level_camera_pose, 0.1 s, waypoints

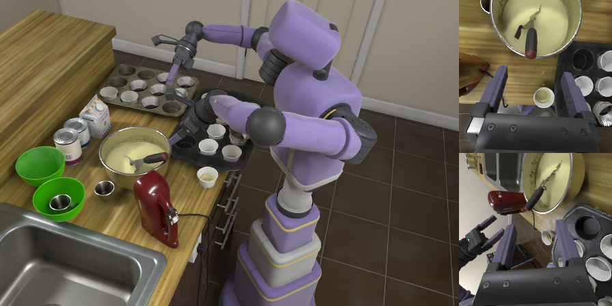R -135 793 1127, -39 56 -73, -11 76 64, 49. L -89 811 906, -58 79 22, 36 0 93, 68. Camera 1042, 4 70 71, 100 -6 0
R466698532461556427489576564049 L478703476442579522536500593068

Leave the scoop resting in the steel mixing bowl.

done
